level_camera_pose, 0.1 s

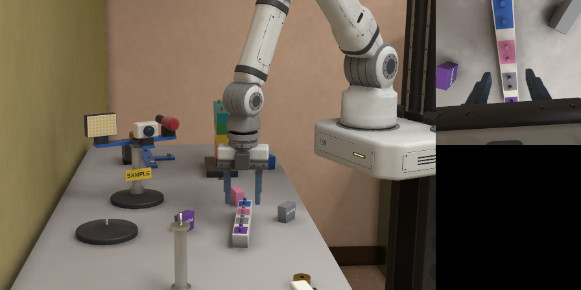R 56 457 1454, 0 100 1, 100 0 -8, 54. Base. Camera 533, 0 22 97, 100 0 0
R514614613500600501600500492054 B500500500

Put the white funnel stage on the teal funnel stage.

R514616613500600501600500492054
